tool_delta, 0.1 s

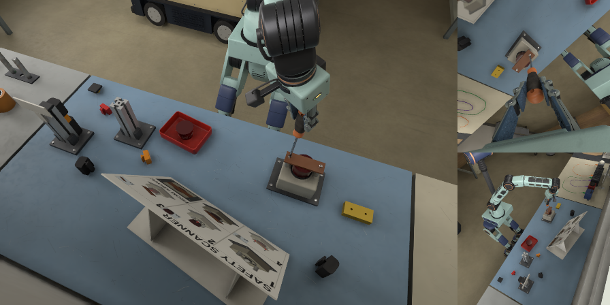R 164 473 392, 30 93 22, -58 0 82, 32. Base. Camera 1573, 0 84 53, 100 0 0

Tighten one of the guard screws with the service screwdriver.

R501500502500500500468
